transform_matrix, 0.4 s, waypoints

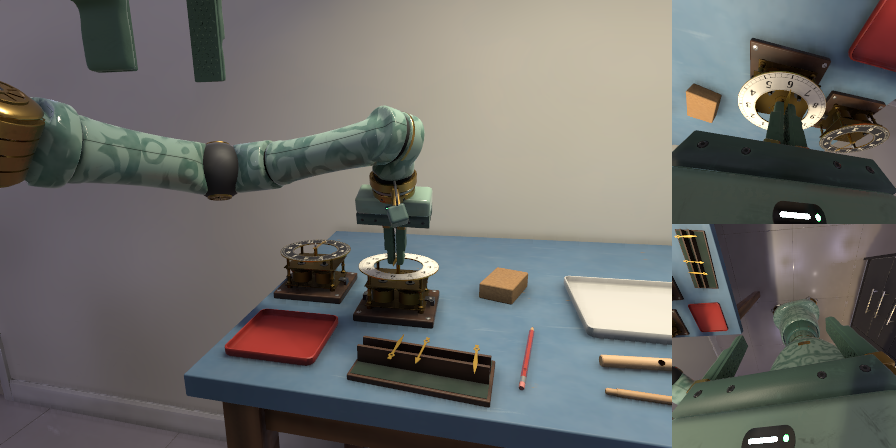R 410 43 383, 0 0 -100, 0 -100 0, 110. L 544 502 107, 3 33 -94, -99 16 3, 4. Camera 539 -232 352, -12 96 -25, 99 12 -4
right matrix: 1.000 0.000 -0.001 0.410 0.000 -1.000 0.000 0.043 -0.001 0.000 -1.000 0.383; gripper: 0.110
left matrix: -0.162 -0.986 0.029 0.544 -0.929 0.162 0.333 0.502 -0.333 0.026 -0.943 0.107; gripper: 0.004

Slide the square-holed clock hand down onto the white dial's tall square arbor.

right matrix: 1.000 0.000 0.000 0.410 0.000 -1.000 0.000 0.042 0.000 0.000 -1.000 0.382
left matrix: -0.160 -0.987 0.031 0.544 -0.929 0.161 0.334 0.502 -0.334 0.024 -0.942 0.103; gripper: 0.000
